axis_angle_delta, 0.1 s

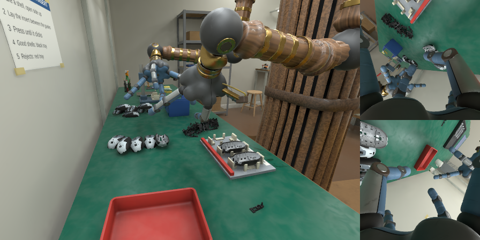R 552 -98 250, 8 80 -60, 30 55 78, 68, tips 0 -43 179, 146 0 157, 0 44 179, -145 0 159. L 460 107 233, -6 -68 -73, -3 73 -68, 33, tips 0 25 179, 146 0 158, 0 -27 179, -146 0 158. Camera 651 644 401, -23 -91 -35, -97 25 -1

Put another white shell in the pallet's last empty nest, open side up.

right position: 0.0 -0.1 -1.3; rotation: -0.29 0.26 -0.92 9.2; gripper: 6.8; thumb: 0.0 0.0 0.0; index: 0.0 0.0 0.0; middle: 0.0 0.0 0.0; ring: -0.2 0.0 -0.2
left position: -0.5 1.0 -0.7; rotation: 0.75 -0.64 -0.16 9.3; gripper: 2.9; thumb: 0.0 -0.2 0.0; index: 0.0 0.0 -0.1; middle: 0.0 0.2 0.0; ring: -0.1 0.0 0.0
